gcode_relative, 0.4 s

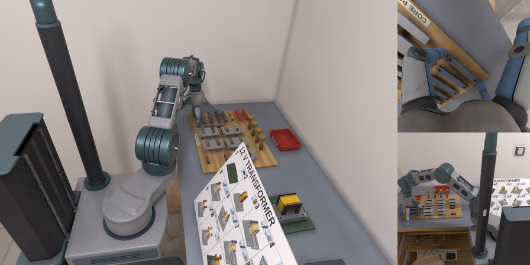R 351 585 32, 3 0 -100, -2 100 0, 101, tips 0 -60 157, 124 0 138, 0 60 157, -124 0 138. Base. Camera 183 -508 764, 13 79 -60, 99 -15 2

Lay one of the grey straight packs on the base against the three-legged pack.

G91 G1 X0.0 Y0.0 Z0.0 A0.0 B0.0 C0.0 S78.3
M100 (thumb) 0.0 7.2 0.1
M100 (index) -3.1 0.0 2.6
M100 (middle) 0.0 -7.8 0.1
M100 (ring) 2.2 0.0 2.4
